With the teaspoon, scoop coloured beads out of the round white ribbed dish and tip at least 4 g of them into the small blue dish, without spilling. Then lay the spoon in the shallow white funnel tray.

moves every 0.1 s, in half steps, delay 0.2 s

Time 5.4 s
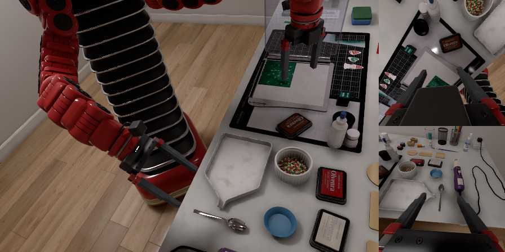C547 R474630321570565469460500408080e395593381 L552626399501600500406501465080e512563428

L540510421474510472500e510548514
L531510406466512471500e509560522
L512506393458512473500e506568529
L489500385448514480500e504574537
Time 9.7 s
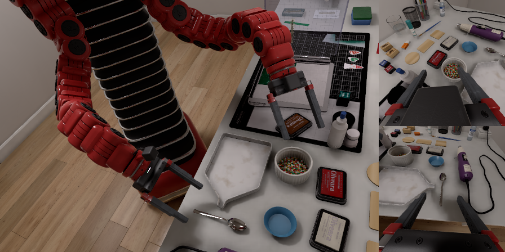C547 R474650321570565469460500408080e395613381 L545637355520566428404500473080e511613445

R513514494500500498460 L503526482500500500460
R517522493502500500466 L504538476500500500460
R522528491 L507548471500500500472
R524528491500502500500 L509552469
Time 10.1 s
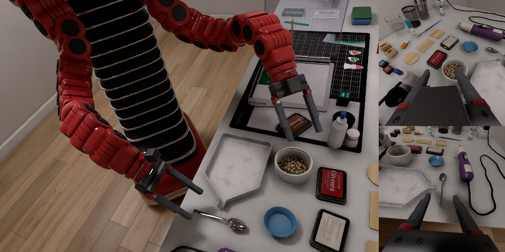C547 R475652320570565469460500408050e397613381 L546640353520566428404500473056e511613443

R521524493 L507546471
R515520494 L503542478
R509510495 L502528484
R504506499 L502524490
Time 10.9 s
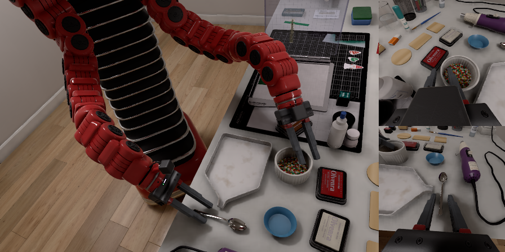C547 R481659318570565469459500409030e405614380 L548655345519567428404500474028e507618435

hold
hold
R500500502
hold
R498502502
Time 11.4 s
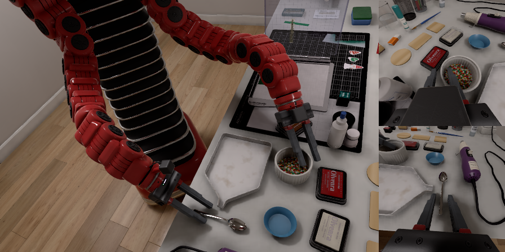C547 R481659318570565469459500409030e405614381 L548655344520566428404500473028e507618435

R498502502
R498504502
R498504502
R498504502
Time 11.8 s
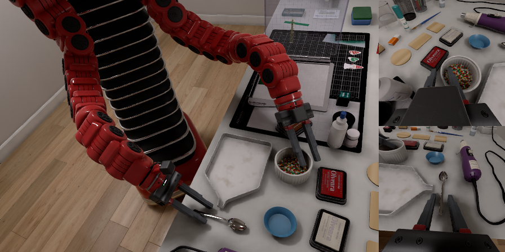C547 R481660318570565469459500409030e405615381 L548655344520566428404500473028e507618435

R498502502
R498504502
R498498502
hold
hold
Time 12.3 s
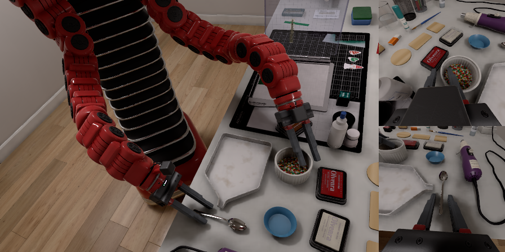C547 R481660318570564469459500409030e405615381 L548655344520566428404500473028e507618435

hold
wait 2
R498498500500500500470 L498496502500500500472
hold
hold
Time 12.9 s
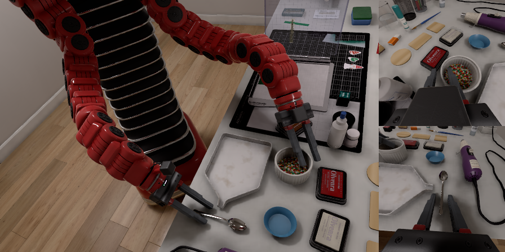C547 R481660318570565469459500409030e405615381 L548655344520566428404500473028e507618435

R500498502 L500498500
hold
hold
hold
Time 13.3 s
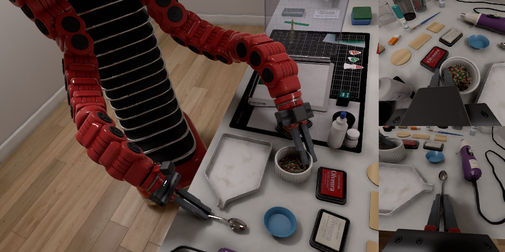C547 R481660318570565469459500409007e405615381 L548655344519566428404499473010e507618435

hold
R498492502 L500492502
R498486502 L500484502
R498474502 L498472502
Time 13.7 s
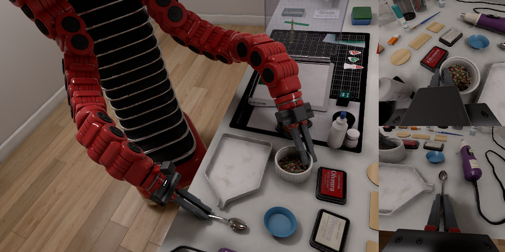C547 R481660318570565469459500409007e405615381 L548655344519567428404499474010e507618435

R500464502 L498460500500502498500
R499452506502500500500 L494450499501504494500
R498446510506500499500 L490450500502508490500
R499448522512500500500 L485456504504514484500
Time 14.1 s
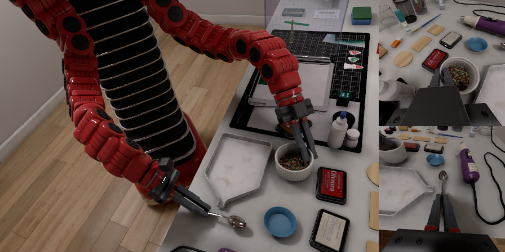C547 R481656318569565469459500409007e405614380 L548650344520567428403501474009e508617435

R497456534518502499500 L481462503505522479500
R495466548524504500500 L477468503506526473500
R495472558531506499500 L471476504505528468500
R498476568535506497500 L469480505505528468500
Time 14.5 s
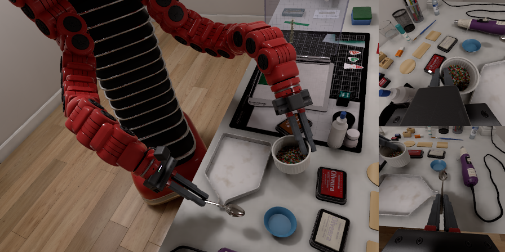C547 R480648322569567473458507410007e403609380 L545643345520567428402512483009e508613435

R497480570539508498500 L469480505503530468500
R499480573539508498500 L469478505503530468500
R499480571539510498500 L469480507501530468500
R497480570539510496500 L468482511499528467500
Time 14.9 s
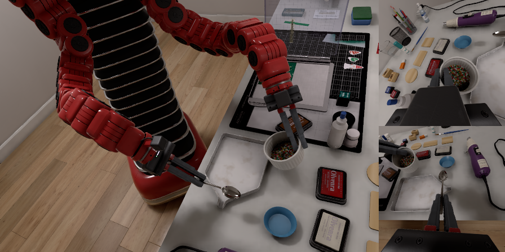C547 R480645334569571484454526415007e400607380 L540640345520565427405532501009e507613437

R497480572539510496500 L466482511497528467500
R499480573537512496500 L466482511495530469500
R499480571537512496500 L468484513495530469500
R499482571539514496500 L467484515493530469500
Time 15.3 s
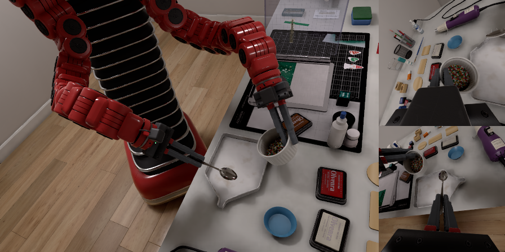C547 R480641346569572496449545427007e397605381 L535637347520560423415551517009e506615442

R499480571539514496500 L465482515491530468500
R502480569537516496500 L467484517491528468500
R506480568537516496500 L466488521488528470500
R512480567537516496500e495514507 L466486521486530470500
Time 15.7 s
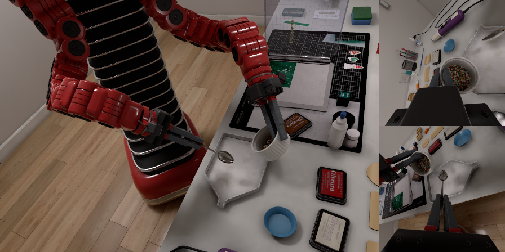C547 R480639359571571505444560444007e393606382 L529634349517553417431567529009e505617449

R516480565537516494500 L468486521486530472500
R525482562535518493500 L468486521484530471500
R531482561535518493500 L470490524484528473500
R535482562533518495500 L472490524484526475500
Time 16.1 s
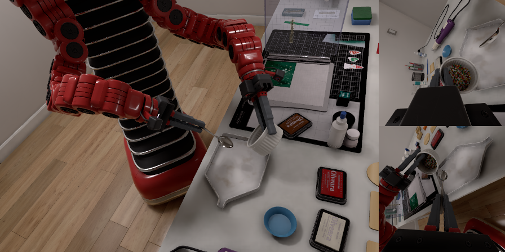C547 R483636370574567513441572465007e392607384 L524632353511544411451580533009e504620458

R536480558531520495500 L479488521485524478500
R531484549527518494500 L483492516488518484500
R526486540523516495500 L488494510492512489500
R518490529517510496500 L491496507
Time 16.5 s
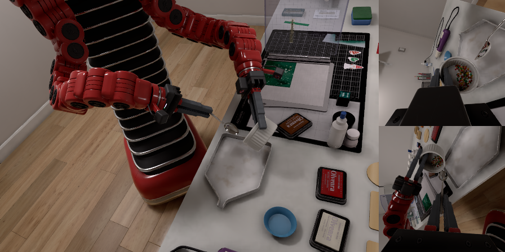C547 R489633381577562516440579487007e393609387 L519631357502534406469590532009e503624465

R511492522512508498500
hold
hold
hold
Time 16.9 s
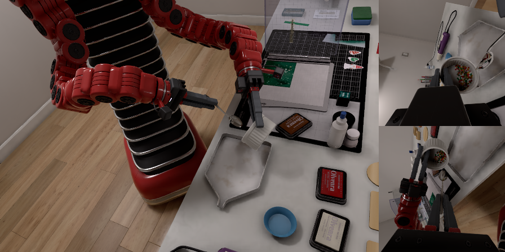C547 R492632386579558517441581500007e395610389 L518631357500532405473591530009e502625467

hold
hold
hold
hold
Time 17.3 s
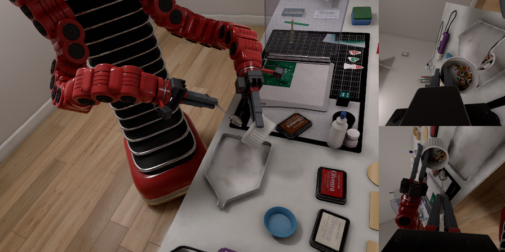C547 R492632386579558517441581500007e394611389 L518631357500532405473591531009e502625467

hold
hold
R507498495502500498500 L498494502
R516496488505500497500
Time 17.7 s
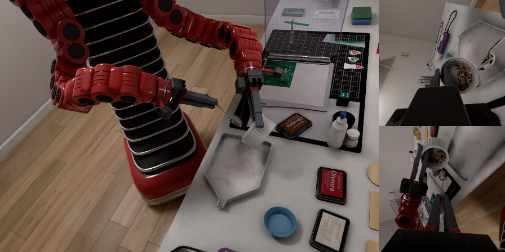C547 R492632386579558517441581500007e394611389 L518631357500532405473591531009e502625467

R526496476513502494500 L500494502500502502500
R529496468524504491500
R532496462534506491500
R532492460538506492500
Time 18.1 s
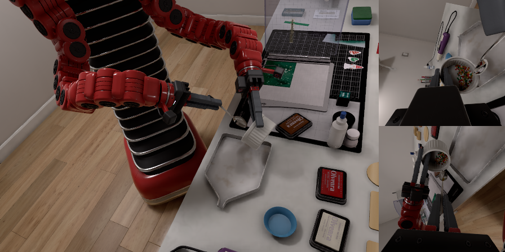C547 R496632383581555521443582505007e397611388 L518631358499532405473591531009e502625467

R532494462539506496500
R530494464536502501500
R525496471523500512500
R519494481505496519500
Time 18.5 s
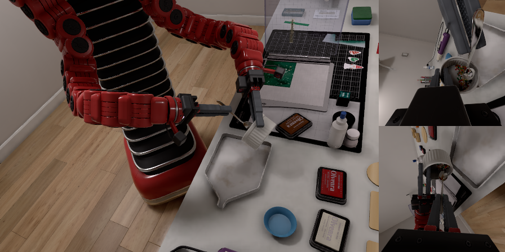C547 R502631376584545531447581526007e405613385 L518631357499532405472591531009e503625467

R509496493488492524500 L498494502
R506492501476490527500
R501498504469488530500
R500498502467488529500
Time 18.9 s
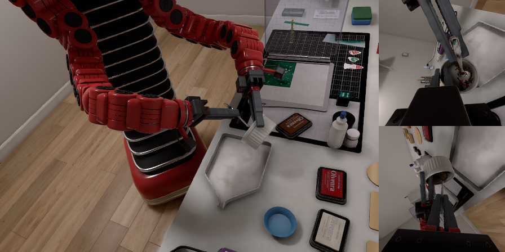C547 R506631372577553535437574526007e415605381 L518631357499532405472591531009e503625467

R500498502467486527500
R495500503466484525500
R495500505464482521500
R495500505463482519500
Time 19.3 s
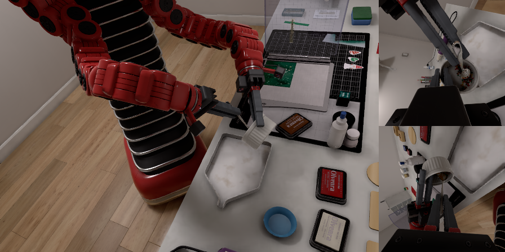C547 R506631373564572528424565507007e424595383 L518631357498532405472591531009e503625467

R495502505462482521500
R495502505462482521500
R495502505464482521500
R491504505465480519500
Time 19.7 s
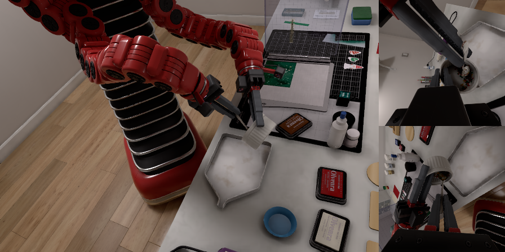C547 R505632373551584516417554484007e430590388 L518631357498532405472591531009e503625467

R489506504465478517500e528488541
R488506502464474513500e516490543
R486506500462474510500e508494542
R486506500462474510500e500502538
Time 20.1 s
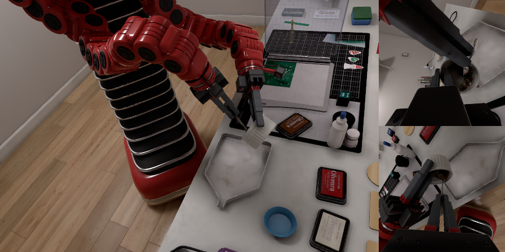C547 R504634374540591503416538463007e436588394 L518631357498532405472591531009e503625467

R486506500462474510500
R486510500462474510500
R486510500463474506500
R486510500463476504500
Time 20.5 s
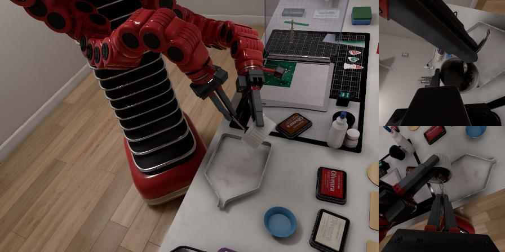C547 R502635374535593487422522442007e436588401 L518631357498532405472591531009e503625467

R486512500464474499500
R488512500464474495500
R488516500467476491500e446548496 Le500500500
R491514503469478489500e448552498 Le500500500
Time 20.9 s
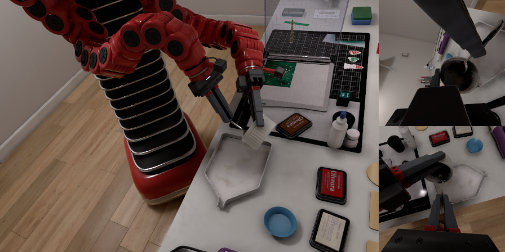C547 R500637373537588471432505427007e431593403 L518631358498532405472591531009e503625467

R495510505478486483500 L500498500503500505500
R498502512487494478500 L503500496509500509500
R495498519496502475500 L507504493516500517500
R488496526498506473500 L509506491521498523500
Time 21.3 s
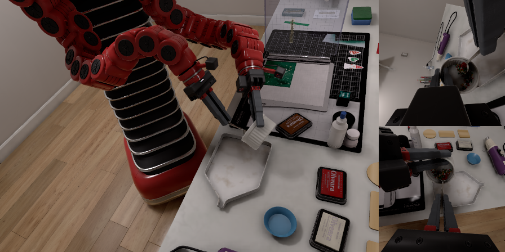C547 R499640374547579461440496420007e421602403 L518631357498533406471590532009e503625467

R477500533493506477500 L514508490522498528500
R468504536489506480500e446540520 L514512490524498528500
R466506537486504484500e450540525 L514512490526500528500
R467504533486504486500e456534526 L512510490524500526500
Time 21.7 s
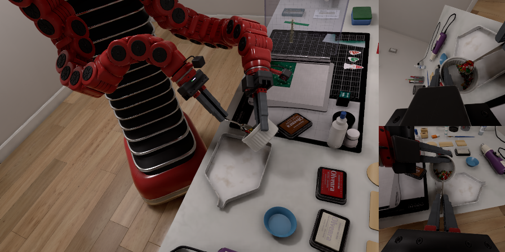C547 R497640379557569456438502422007e412607404 L521633356492543410458580542009e507622461

R472502526487504490500 L509510493521498523500
R481500517491502493500 L505506495516498517500
R488500510 L502502498
hold
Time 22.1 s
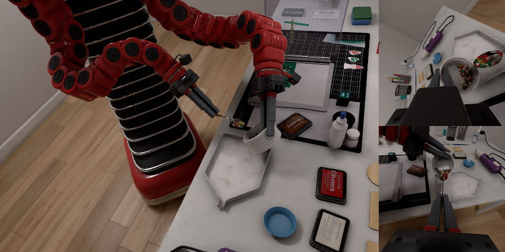C547 R491641384561560449436500423007e404613408 L523636354484553417446566553009e512617453

L500496500502500500500
hold
hold
hold
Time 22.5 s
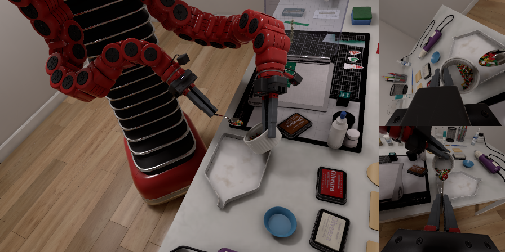C547 R490641385562559449436500423007e402614409 L523636353483556419444563554009e513615451

hold
hold
R495498495500502498500
R488502486
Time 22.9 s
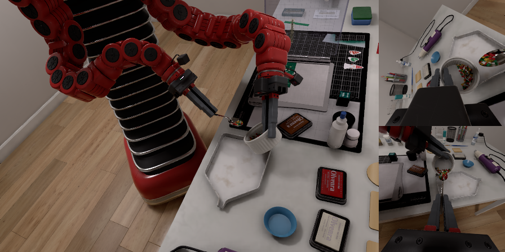C547 R490641385562559449436500423007e402614409 L523636353483556419444563554009e513615450

R478506472498504500500
R470508459498504500500
R468512445498506500500
R470514435500506498500
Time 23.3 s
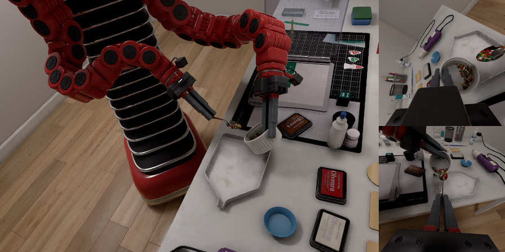C547 R488642382561559447435500424007e400614408 L523636353483556419444563554009e513615450

R485512427500506498500e487510480
R502512423498506498500e506516485
R521514418498508500500
R537512417498508500500
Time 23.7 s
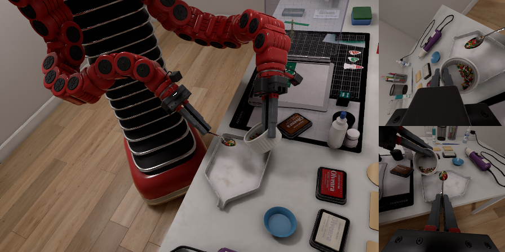C547 R485645370560559446432500426007e395615405 L523636353483556419444563554009e513615450

R544512414498508500500
R547512414498506498500
R548512412496508497500
R548510412496508497500
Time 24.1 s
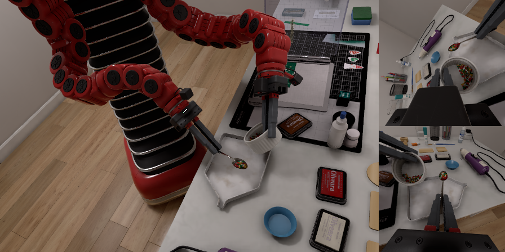C547 R491648354557559443429500429007e403616402 L523636353483556419444563554009e513615450

R546512414496508497500
R545510418498508498500
R543508430503506494500
R536508447509504493500
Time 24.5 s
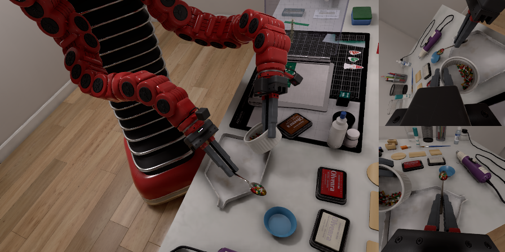C547 R501651337556558441426501432007e416615401 L523636353483556419444563554009e513615450

R527504468518502489500e556466488
R521500485527500482500 L496496501
R515494496534500477500
R514488502536500473500
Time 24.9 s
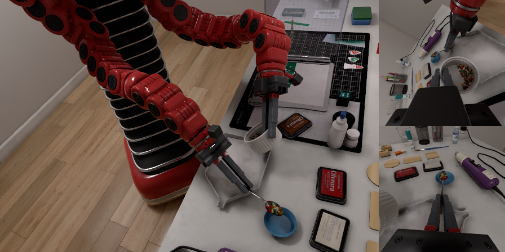C547 R508653328557560444425510434007e430611400 L523636353483556419444563554009e513615451

R513490506538500473500 L498496502
R511492506538500473500
R511490506538500473500
R510486503539500472500
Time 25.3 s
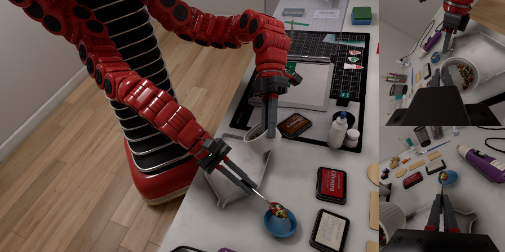C547 R510653328566562457428536440007e430608394 L523636353483556419444563554009e513615451

R505486505541502472500
R501488504540502474500
R498488502540504474500
R498484502538506473500
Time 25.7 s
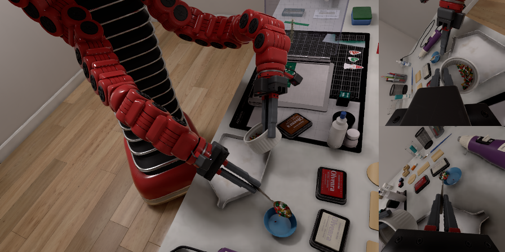C547 R512651328576559471436560453007e428607387 L523636353483556419444563554009e513615451

R496484499538508473500
R495486503538508473500
R494488501540508474500
R496488501538508475500
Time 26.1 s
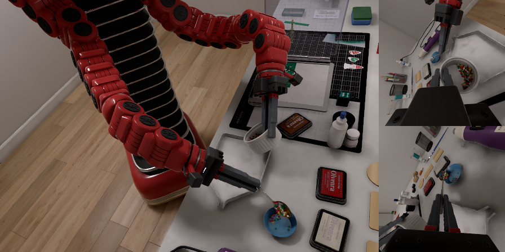C547 R512649328584551482446579472007e425607381 L523636353483556419444563554009e513615451

R496486499536508477500
R498488502531508480500
R496488499522506485500
R498490502514504490500
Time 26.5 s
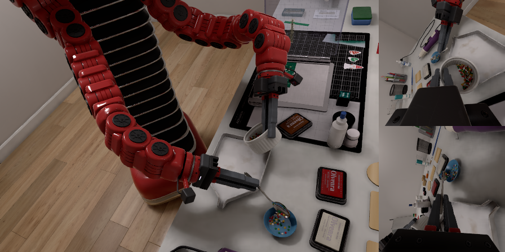C547 R512648328590542488457590495007e422607376 L523636353483556419444563554009e513615451

R495496503507502495500
R495498503
hold
hold
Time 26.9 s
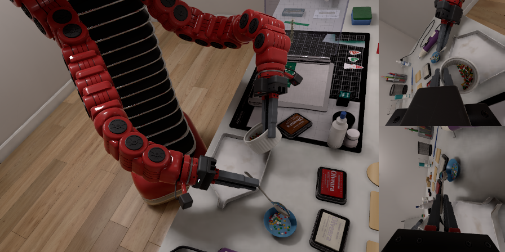C547 R512647328592538489463593504007e421607375 L523636353483556419444563554009e513615451

hold
hold
R495496503
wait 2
R497494504
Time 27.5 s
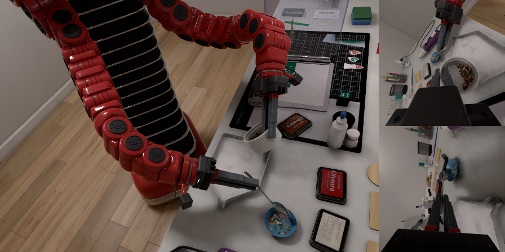C547 R512647328592538489463593504007e421607375 L523636353483556419444563554009e513615451

hold
hold
hold
R493494505496500501500 L495494503496500497500
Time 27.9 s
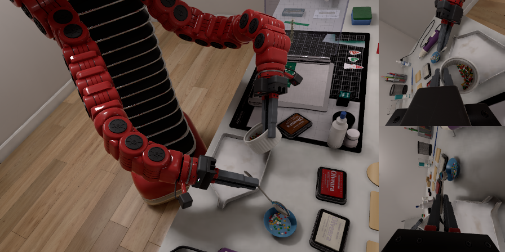C547 R512647328592538489463593504007e421607375 L523636353483556419444563554009e513615451

R491490509491498505500 L495492503493500495500
R485484518482494511500 L493488507488500488500
R480478527473492516500 L491484509485500481500
R469478544475490516500 L486482512481500477500
R459474558481488515500 L482482511480502475500
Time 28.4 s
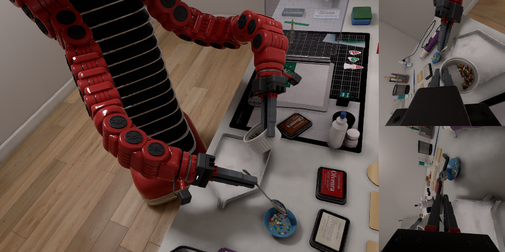C547 R511646329591540488459591499007e420609377 L523636354485553417446566552009e512617453

R446476579496488512500 L484482512478500474500
R435476595509486507500 L484482512476500474500
R429476607517486505500 L484482512477500476500
R427476608521486505500e410510507 L486486512479502479500e485516518
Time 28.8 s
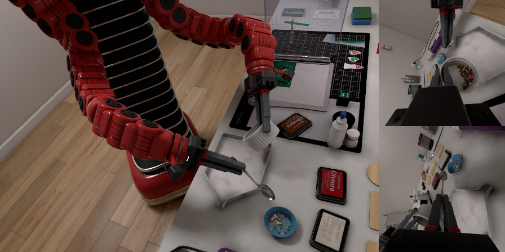C547 R504642338587548487450585486007e411612384 L521633355493545411457579543009e508620459

R429476609521486505500e418506506 L489490508485502481500e484514524
R435476607523486506500e430500506 L491492507490500486500
R458476605521486505500e455492505
R487478601521486507500e491490505 L495494503
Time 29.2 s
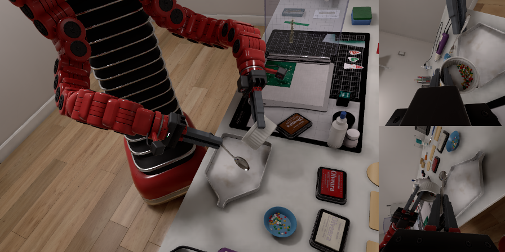C547 R492638357585553497447584491007e394614386 L519631357498534406469589533009e504624466

R521476590521488507500 L498496502498500500500
R547476576521492505500
R555478551526494502500
R551484524531498497500
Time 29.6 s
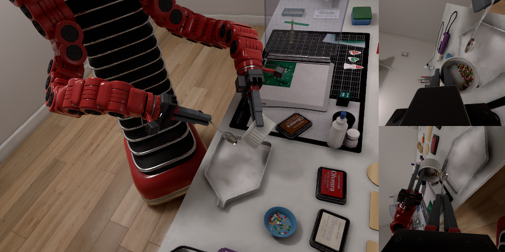C547 R488634375582556510444583497007e389612388 L518630357499532405472591531009e503625467

R541488496538500492500
R536490475540504490500
R532492464539504494500
R530496462536504499500
